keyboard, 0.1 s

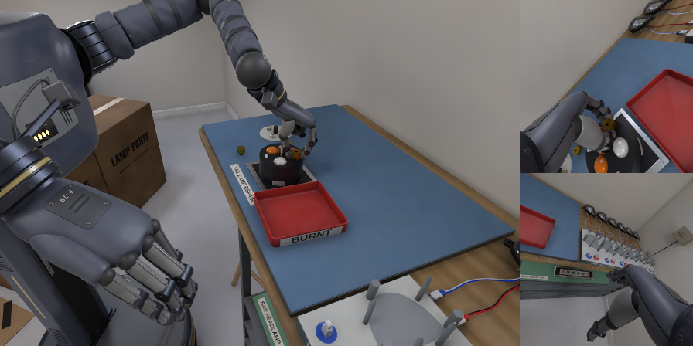R -132 289 196, 0 100 0, 98 0 -18, 96, tips 15 -12 123, 21 106 124, 4 106 125, -13 107 122, -28 104 102. L 92 392 621, -1 100 -1, -99 -1 -13, 16, tips 14 -30 124, 24 -62 126, 6 -62 125, -10 -43 56, -22 -42 51. Base. Camera 497, 1 59 81, 100 -1 0

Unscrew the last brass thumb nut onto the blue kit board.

L> q12 x15
